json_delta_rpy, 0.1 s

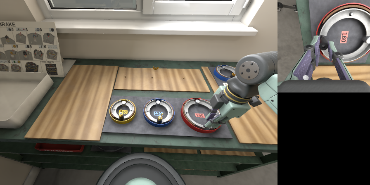R 472 -263 81, 1 1 -100, 100 0 1, 18. Base. Camera 235 3 493, 67 3 -74, 4 -100 0

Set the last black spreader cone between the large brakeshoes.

{"arm": {"position": {"x": 0.1, "y": 0.0, "z": -2.4}, "grip": 0.00}}
